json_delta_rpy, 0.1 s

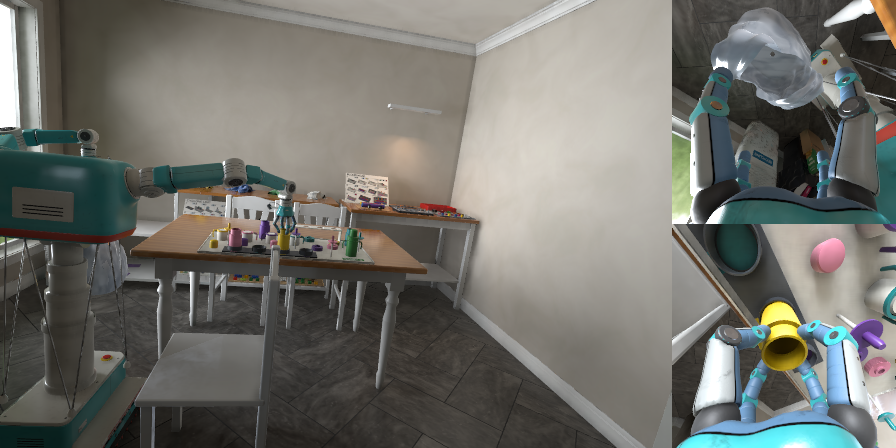R 304 -800 123, 8 -5 -100, 35 -94 7, 42, tips 0 -28 123, 28 0 123, 0 28 122, -27 0 123. L 397 135 247, 0 0 -100, 0 -100 0, 126, tips 0 73 123, 73 0 123, 0 -73 123, -73 0 123. Base. Camera -1403 -840 509, 98 -12 -19, -10 -99 12

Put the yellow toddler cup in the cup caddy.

{"right": {"position": {"x": 0.1, "y": -0.9, "z": -3.6}, "grip": 0.21, "index": {"index_x": 0.3, "index_y": -1.0, "index_z": -0.3}, "ring": {"ring_x": 0.3, "ring_y": -1.0, "ring_z": 0.1}}}
